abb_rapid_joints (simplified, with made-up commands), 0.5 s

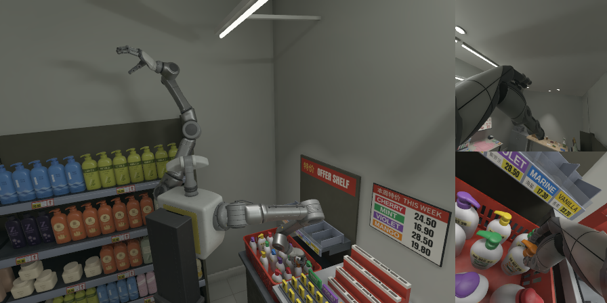R joints 67 61 -111 105 -152 72 -41, 510 -398 781, 6 -6 -100, 66 -75 9, 18, tips 16 34 133, 26 68 135, 7 68 135, -11 44 65. L joints 151 15 62 58 143 -56 70, 61 356 2043, -63 76 -17, 57 30 -77, 104, tips 9 10 133, 25 -112 135, 6 -113 135, -11 -113 131. Torso joints 800. Base. Camera -729 -760 1855, 81 54 -25, 54 -84 -7
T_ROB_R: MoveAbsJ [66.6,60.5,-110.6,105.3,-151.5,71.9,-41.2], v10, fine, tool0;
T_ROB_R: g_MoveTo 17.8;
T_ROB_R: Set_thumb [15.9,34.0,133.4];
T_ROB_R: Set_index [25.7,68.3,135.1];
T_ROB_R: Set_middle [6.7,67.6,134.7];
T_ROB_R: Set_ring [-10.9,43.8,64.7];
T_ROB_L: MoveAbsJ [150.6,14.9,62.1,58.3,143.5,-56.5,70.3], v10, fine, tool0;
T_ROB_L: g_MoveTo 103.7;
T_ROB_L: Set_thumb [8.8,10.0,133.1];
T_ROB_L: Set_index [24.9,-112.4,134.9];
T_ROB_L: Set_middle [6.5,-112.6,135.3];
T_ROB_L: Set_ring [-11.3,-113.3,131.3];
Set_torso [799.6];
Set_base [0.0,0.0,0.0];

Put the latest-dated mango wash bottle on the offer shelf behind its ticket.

T_ROB_R: MoveAbsJ [67.1,61.2,-110.6,106.1,-151.1,72.1,-41.5], v20, fine, tool0;
T_ROB_R: g_MoveTo 3.2;
T_ROB_R: Set_thumb [16.9,55.0,126.5];
T_ROB_R: Set_index [23.8,57.2,131.7];
T_ROB_R: Set_middle [6.4,58.6,131.1];
T_ROB_R: Set_ring [-11.0,45.4,60.7];
T_ROB_L: MoveAbsJ [150.5,14.9,62.1,58.4,143.5,-56.4,70.3], v10, fine, tool0;
Set_base [0.0,0.1,0.0];
